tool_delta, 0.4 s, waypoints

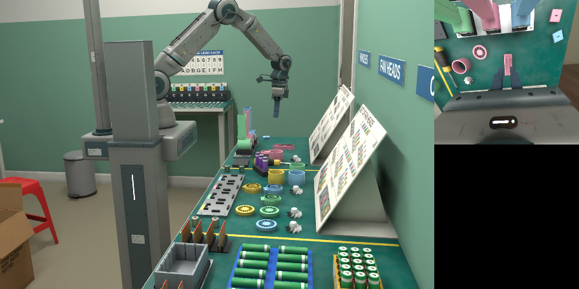R 246 328 1805, -10 99 2, 21 0 98, 15. Base. Camera 1285, -1 24 97, 100 4 0

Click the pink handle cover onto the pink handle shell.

R519505608501469506527
